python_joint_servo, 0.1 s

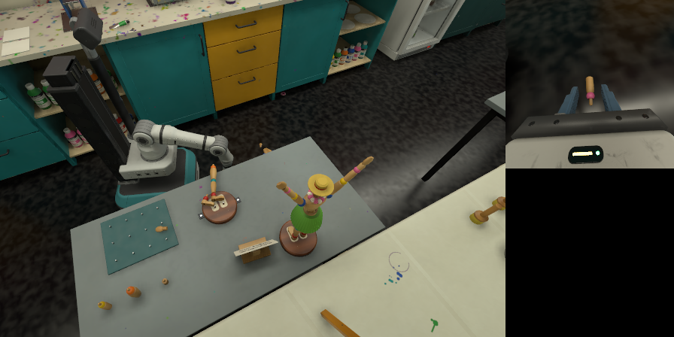R joints 9 96 85 70 49 -1, 445 97 28, -15 75 -65, 98 19 -1, 43. Torso joints 55. Base. Camera 525 -1020 1662, 7 57 -82, 99 -11 1
arm.servo_j([0.165, 1.682, 1.477, 1.220, 0.861, -0.009])
arm.gripper.move(0.043)
torso.move(0.055)
base.move(0.000, 0.000, 0.000)

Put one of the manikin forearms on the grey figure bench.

arm.servo_j([0.140, 1.705, 1.462, 1.254, 0.859, -0.020])
